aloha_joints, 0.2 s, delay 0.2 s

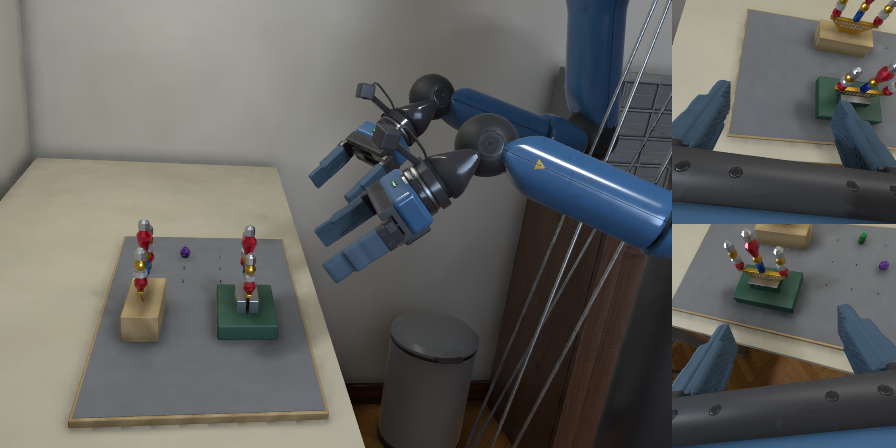R joints -14 -20 126 18 -58 158, 446 -64 190, 65 43 -62, 55 -84 0, 94. L joints -13 -24 130 -17 -59 -158, 450 191 191, 76 9 -64, 12 -99 0, 94. Torso joints 744. Camera 474 943 514, -3 -93 -36, -100 0 9
[-0.221, -0.410, 2.264, -0.305, -1.026, -2.755, 1.00, -0.249, -0.344, 2.202, 0.306, -1.011, 2.763, 1.00, 0.744]

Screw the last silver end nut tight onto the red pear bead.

done
